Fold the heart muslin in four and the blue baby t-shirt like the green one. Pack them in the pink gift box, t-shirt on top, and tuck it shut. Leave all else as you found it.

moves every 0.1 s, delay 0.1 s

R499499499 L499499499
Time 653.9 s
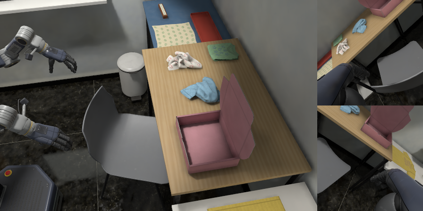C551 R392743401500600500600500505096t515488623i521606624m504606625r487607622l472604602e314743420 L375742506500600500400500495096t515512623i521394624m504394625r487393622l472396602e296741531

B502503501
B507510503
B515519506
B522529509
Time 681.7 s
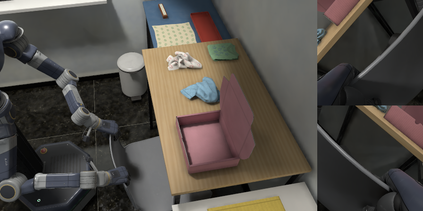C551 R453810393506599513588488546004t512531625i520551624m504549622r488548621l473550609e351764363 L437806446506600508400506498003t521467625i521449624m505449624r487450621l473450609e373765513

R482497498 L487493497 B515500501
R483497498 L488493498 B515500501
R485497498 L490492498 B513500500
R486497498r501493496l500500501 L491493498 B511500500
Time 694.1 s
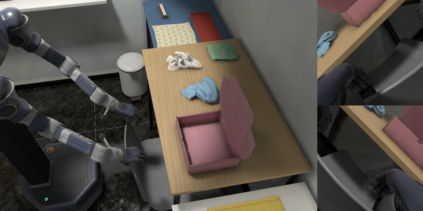C551 R466800411510599504591489541052t513513625i521580625m504580625r488580621l472582609e373763432 L458799467512599500401512503049t515484624i521420625m504419625r487419621l472417609e374756528

hold
hold
Rt505522496
Rt505521497
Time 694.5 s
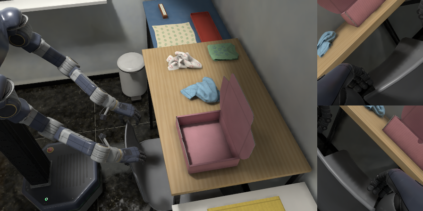C551 R466800411510599504591489541050t514515624i521580625m504580625r488580621l472582609e373763432 L458799467512599500401512503051t515486624i521420625m504419625r487419621l472417609e374756528

Rt505520497
hold
Rt505520497
Rt505519497
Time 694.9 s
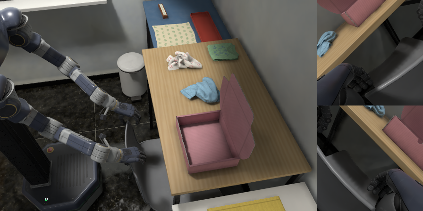C551 R466800411510599504591489541050t515515625i521580625m504580625r488580621l472582609e373763432 L458799467512599500401512503051t515486624i521420625m504419625r487419621l472417609e374756528

hold
hold
Rt505518497
hold
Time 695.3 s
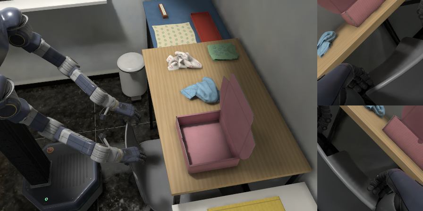C551 R466800411510599504591489541051t515514625i521580625m504580625r488580621l472582609e373763432 L458799467512599500401512503051t515486624i521420625m504419625r487419621l472417609e374756528

hold
hold
Rt504519498
hold
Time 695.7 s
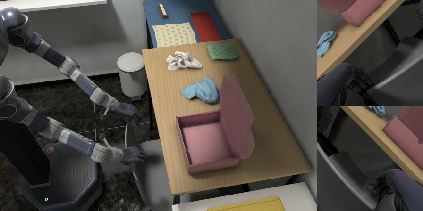C551 R466800411510599504591489541052t516513624i521580625m504580625r488580621l472582609e373763432 L458799467512599500401512503051t515486624i521420625m504419625r487419621l472417609e374756528

hold
hold
Rt504521497
R502497505t502511499i500499500r500496500l500496500 L499497501t500499500r500503500l500503500
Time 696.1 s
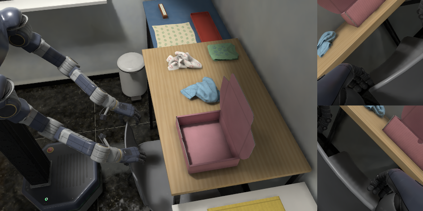C551 R466800411510599504591489541054t515511625i521580625m504580625r488580621l472582609e373763432 L458799467512599500401512503051t515486624i521420625m504419625r487419621l472417609e374756528

R500489505t501515498i500494499m500497499r500494500l500494500 L496487501t501491499i500504500m500502500
R497479504t502527495i500488498m500493498 L492474500t500498500i500502500m500503500r500502500l500502500
R494468503t502542490i500482497m500490498 L489463499t501490499i500506500m500503500
R492461502t503545487i500484497m500491499 L487456501t500503500i500500501m500501500
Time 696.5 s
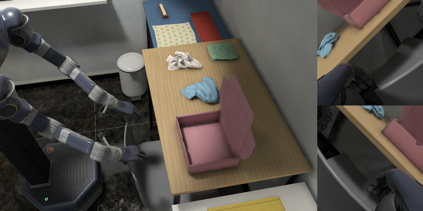C551 R466797411510599504590489541050t516510624i521574624m504577624r488575621l472577609e372763432 L457794466512599500401512503044t515481624i521422625m504421625r487422621l472420609e374756528

R491459503t499498501i500510502m500504502r500504500l500504500 L484456508500500501500i500499500
R490460506500500500500t498484502 L482461517500500503500e502497510
R485465509499500503500t498475505l500503500 L481467527500500504500
R483467514499500504500t499490501 L480472533501500505500
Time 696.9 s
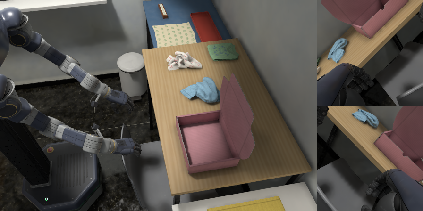C551 R462780412511599504591488541034t516525624i521573625m504575625r488577621l472580609e374763433 L450776470510599499401510503046t515483624i521423625m504422625r487422621l472420609e375755531

R481470517498501505500t500498500e507495511 L479474536501499506500
R481472520498501506500 L480475537500499506500
R482472521498501506500 L480475537500499506500
R482472521498502506500 L480476537501499507500
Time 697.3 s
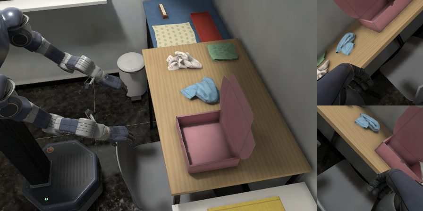C551 R454767419504600502592496540047t515516624i521578626m504577626r488578621l472580609e376761437 L441764484503600499400503502047t515484624i521422625m504422625r487422621l472420609e372756536

R482472521498502506500 L480476537501500507500e502493516
R483473519498501506500 L481476535500500506500
R485477517499501505500 L483479530500499505500
R488479514499501504500e511485520 L486482526501499504500
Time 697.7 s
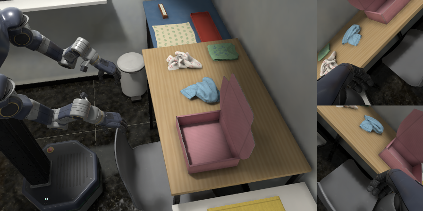C551 R446755428495600498593505538047t515516624i521578626m504577626r488578621l472580609e381757442 L432753500494600499400494501047t515484624i521422625m504422625r487422621l472420609e371754542

R489480512498501503500e509467550 L487483524501500504500
R486479516498501505500e504453565 L485480527500500505500e506481529
R482478520498500506500e499451557 L483478532500499505500e504467551
R486480516498500505500e497463537 L485482528501499504500e499467547
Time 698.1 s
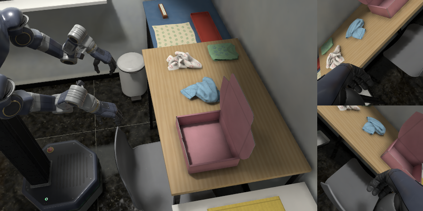C551 R440746434489599496593511535047t515516624i521578626m504577626r488578621l472580609e384745460 L426745511488599500401488501047t515484624i521422625m504422625r487422621l472420609e372750550

R490487509499501503500e497477521 L489488517500500503500e497477529
R495493502e498488510 L495494506500500502500e498489513
Le500496504
R500500498 L500499498
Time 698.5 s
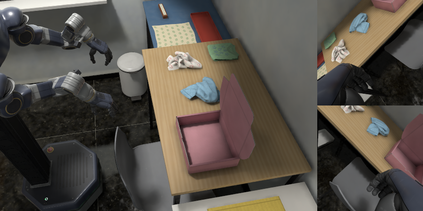C551 R436740439485599495592516534047t515516624i521578626m504577626r488578621l472580609e382733471 L421740520483599500401483500047t515484624i521422625m504422625r487422621l472420609e371740564

hold
hold
hold
hold
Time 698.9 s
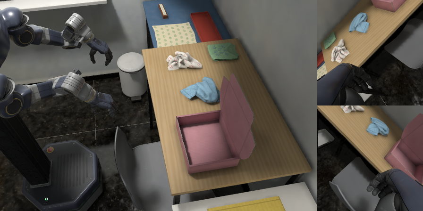C551 R436740439485599495592516535047t515516624i521578626m504577626r488578621l472580609e382733471 L421740520483599500401483500047t515484624i521422625m504422625r487422621l472420609e371739564

R499500498 L498499498
hold
L499499498
hold
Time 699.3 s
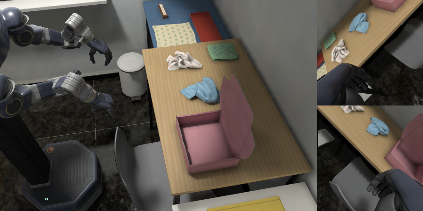C551 R436740438485599495592516535047t515516624i521578626m504577626r488578621l472580609e382733471 L421740520483599500401483500047t515484624i521422625m504422625r487422621l472420609e371739564

hold
B501502500
B506510498
B514521496
B521532495
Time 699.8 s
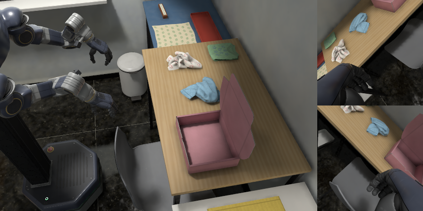C551 R436740439485599495593516534047t515516624i521578626m504577626r488578621l472580609e383733473 L421739520483599500401483500047t515484624i521422625m504422625r487422621l472420609e372739566

B526541494
B531547492
B533550491
B534551491
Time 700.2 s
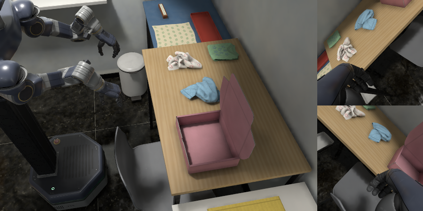C551 R444740456485599495593516533047t515516624i521578626m504577626r488578621l472580609e390733490 L431740538483599500401483502047t515484624i521422625m504422625r487422621l472420609e382739583

R498499498500500500500 B532549492
B529545493
B524538494
B518528495
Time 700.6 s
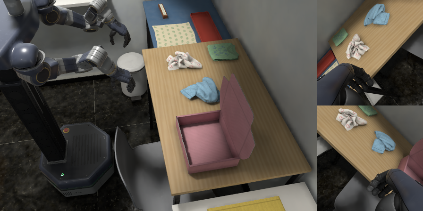C551 R454740477484599495594517530047t515516624i521578626m504577626r488578621l472580609e401733512 L443740559483599501402483504047t515484624i521422625m504422625r487422621l472420609e395739606

B511517497
B505507498
B507504498
B517508495
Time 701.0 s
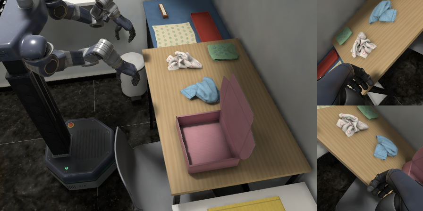C551 R458740486484599495594517529047t515516624i521578626m504577626r488578621l472580609e406733521 L448740567483599501402483506047t515484624i521422625m504422625r487422621l472420609e401739614

B530515492
B540521490
R505502505 B547525488
B550527486
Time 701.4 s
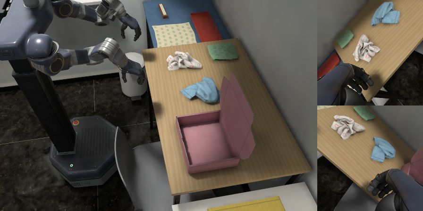C551 R467739489485599496595516527047t515516624i521578626m504577626r488578621l472580609e416733527 L458739571483599502402483508047t515484624i521422625m504422625r487422621l472420609e413739620

B551527486
B549525487
B543522488
B535518490
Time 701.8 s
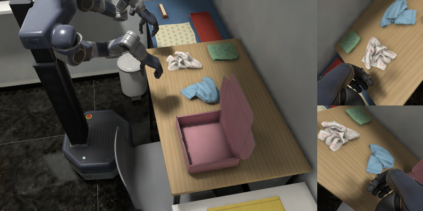C551 R487740499484599496596517523047t515516624i521578626m504577626r488578621l472580609e437733538 L482740582483599502402483512047t515484624i521422625m504422625r487422621l472420609e438739632

B526514493
B515508496
hold
hold
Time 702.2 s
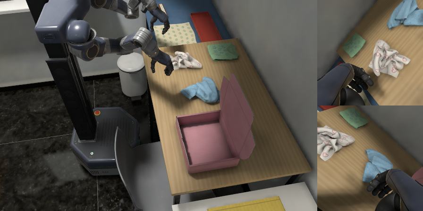C551 R498740504484599496596517521047t515516624i521578626m504577626r488578621l472580609e449733544 L495740586483599502402483514047t515484624i521422625m504422625r487422621l472420609e452739637

hold
hold
hold
hold
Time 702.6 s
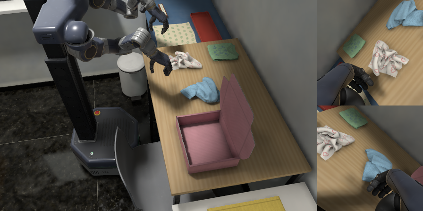C551 R497739503484599497596516521047t515516624i521578626m504577626r488578621l472580609e449733543 L494739585484599503402483514047t515484624i521422625m504422625r487422621l472420609e452739637

hold
hold
hold
hold
